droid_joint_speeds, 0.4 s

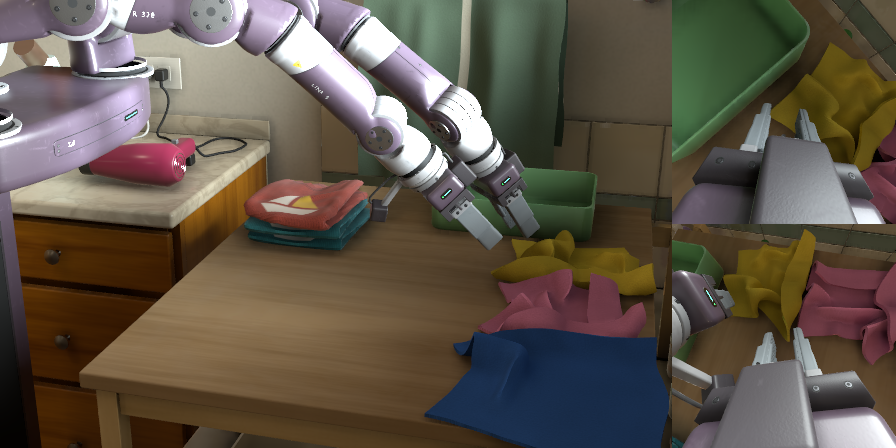R joints -24 70 13 51 21 3 -23, 685 91 890, 61 29 -73, 44 -90 0, 28. L joints -3 87 -7 46 -42 33 73, 720 241 857, 44 35 -83, 62 -79 0, 37. Torso joints 755. Base. Camera 850 -1221 1383, -26 90 -34, 96 28 -1

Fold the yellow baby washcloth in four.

[0.00, 0.14, 0.09, -0.27, 0.08, -0.02, -0.09, 0.70, 0.01, 0.04, 0.00, -0.04, 0.00, -0.01, 0.01, 0.61, 0.000, 0.000, 0.000, 0.000]
